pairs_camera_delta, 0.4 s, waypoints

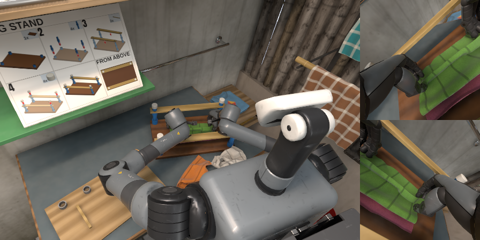R 166 35 1225, -6 70 71, -22 -71 67, 19, tips 17 29 124, 25 64 125, 6 64 124, -14 64 121. L -28 47 1200, -7 68 73, 10 73 -68, 18, tips 17 -29 123, 25 -64 125, 6 -64 124, -14 -65 121. Base. Camera 1730, 7 -70 -71

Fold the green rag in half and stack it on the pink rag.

R: position x=+0 y=+2 z=+2 rotation rx=+0.8 ry=-0.3 rz=+0.3 grip=+1 thumb thumb_x=+0 thumb_y=+0 thumb_z=+0 index index_x=+0 index_y=+0 index_z=+0 middle middle_x=+0 middle_y=+0 middle_z=+0 ring ring_x=+0 ring_y=+0 ring_z=+0 | L: position x=+0 y=+2 z=+2 rotation rx=+0.8 ry=-0.1 rz=+0.1 grip=+1 thumb thumb_x=+0 thumb_y=+0 thumb_z=+0 index index_x=+0 index_y=+0 index_z=+0 middle middle_x=+0 middle_y=+0 middle_z=+0 ring ring_x=+0 ring_y=+1 ring_z=+0 | base forward=+0 left=+0 turn_left=-0.1
